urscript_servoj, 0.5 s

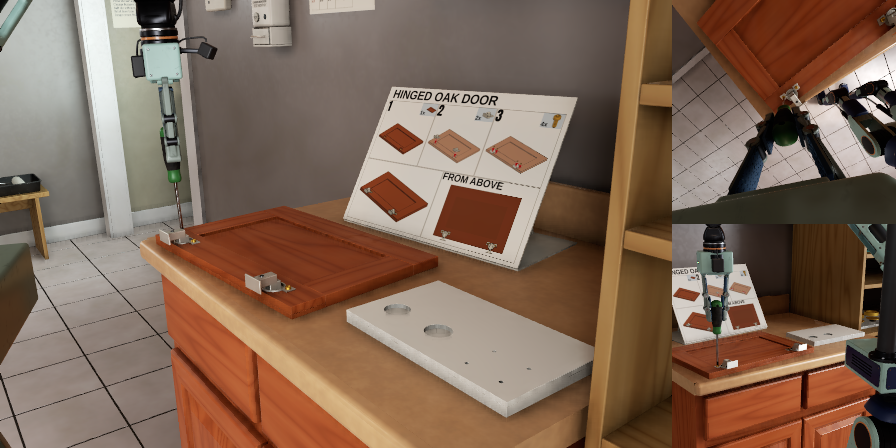R joints -44 37 33 78 -22 72 -104, 273 505 187, 1 -2 -100, 6 -100 2, 30. Torso joints 407. Base. Camera 319 -657 378, 20 93 -29, 98 -22 -3
servoj([-0.7674, 0.6471, 0.5775, 1.3638, -0.3755, 1.2520, -1.8234])
rq_move(199)
set_torso([0.407])
set_base([0.000, 0.000, 0.0000])

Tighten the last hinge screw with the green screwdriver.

servoj([-0.8743, 0.6185, 0.4029, 1.3645, -0.2578, 1.2244, -1.0375])
rq_move(213)
